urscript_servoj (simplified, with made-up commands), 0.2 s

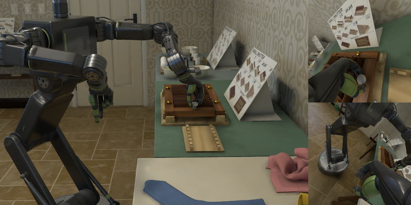R joints 98 58 -107 87 -48 85 81, 424 -280 151, 0 0 -100, -54 84 0, 26, tips 15 26 124, 23 68 126, 7 67 125, -10 41 66, -21 39 60. L joints 89 27 -106 81 63 -97 131, 557 225 80, 0 -1 -100, -27 -96 1, 31, tips 15 -24 124, 23 -70 125, 7 -70 125, -10 -40 66, -21 -39 59. Torso joints 429. Base. Camera 1229 -1243 588, -49 82 -30, 86 51 -2
right: servoj([1.7136, 1.0078, -1.8653, 1.5156, -0.8417, 1.4795, 1.4078])
right: rq_move(185)
right: set_thumb([0.015, 0.026, 0.124])
right: set_index([0.023, 0.068, 0.126])
right: set_middle([0.007, 0.067, 0.125])
right: set_ring([-0.010, 0.041, 0.066])
right: set_little([-0.021, 0.039, 0.060])
left: servoj([1.5458, 0.4735, -1.8521, 1.4196, 1.1039, -1.6893, 2.2909])
left: rq_move(172)
left: set_thumb([0.015, -0.024, 0.124])
left: set_index([0.023, -0.070, 0.125])
left: set_middle([0.007, -0.070, 0.125])
left: set_ring([-0.010, -0.040, 0.066])
left: set_little([-0.021, -0.039, 0.059])
set_torso([0.429])
set_base([0.000, 0.000, 0.0000])

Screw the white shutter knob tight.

right: servoj([1.7136, 1.0074, -1.8650, 1.5140, -0.8411, 1.4804, 1.4071])
right: rq_move(187)
left: servoj([1.5462, 0.4725, -1.8529, 1.4183, 1.1047, -1.6879, 2.2875])
left: rq_move(190)
left: set_thumb([0.015, -0.029, 0.124])
left: set_index([0.023, -0.065, 0.125])
left: set_middle([0.007, -0.065, 0.125])
left: set_ring([-0.010, -0.040, 0.065])
left: set_little([-0.021, -0.039, 0.060])
set_base([0.000, 0.000, -0.0001])
